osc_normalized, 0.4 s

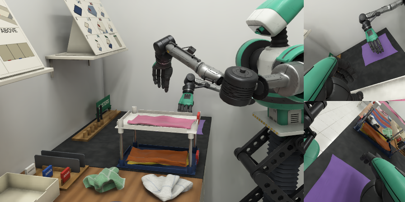R 323 -361 55, 0 1 -100, 29 96 1, 96, tips 15 -36 106, 21 129 107, 4 130 108, -13 131 104, -31 125 83. L 480 -36 299, -1 -12 -99, 3 99 -12, 29, tips 14 -25 124, 21 -69 125, 4 -69 125, -13 -69 122, -28 -71 109. Base. Camera 604 1191 556, -5 -97 -25, -100 5 0

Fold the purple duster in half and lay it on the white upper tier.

[0.379, 0.020, 0.047, -0.011, -0.007, 0.009, -1.00, 0.000, 0.000, 0.000, 0.000, 0.000, 0.000, 0.000, 0.000, 0.000, 0.000, 0.000, 0.000, 0.000, 0.000, 0.000, -0.288, -0.414, -0.012, 0.062, 0.000, -0.050, 0.30, 0.003, 0.012, 0.000, 0.000, -0.007, 0.000, 0.000, -0.013, 0.000, 0.000, -0.007, 0.000, 0.000, -0.012, 0.000, 0.000, 0.000, 0.000]
